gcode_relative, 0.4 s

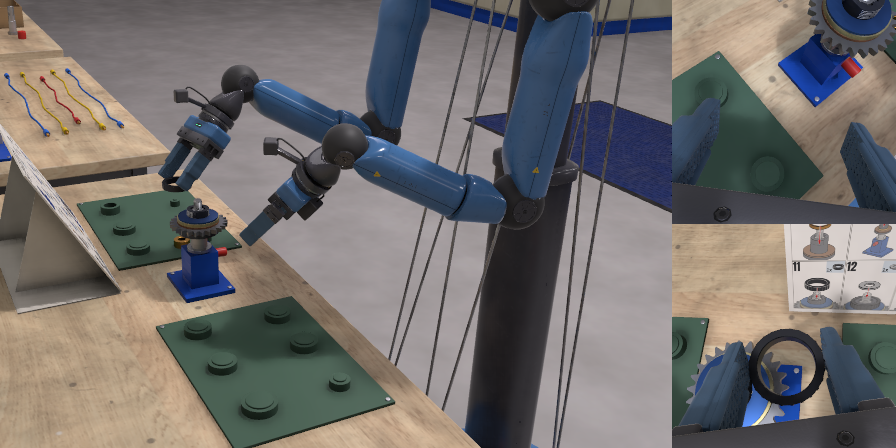R 564 -250 205, 68 14 -72, 20 -98 0, 55. L 488 -23 182, 43 -51 -75, -76 -65 0, 94. Base. Camera 1062 1208 782, -46 -79 -40, -87 49 3

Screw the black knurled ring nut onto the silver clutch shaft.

T1 G91 G1 X-17.3 Y52.2 Z-9.8 A0.2 B0.0 C6.4 S45.1
T2 G91 G1 X-2.1 Y10.2 Z-0.6 A-0.2 B-0.1 C0.6 S94.0
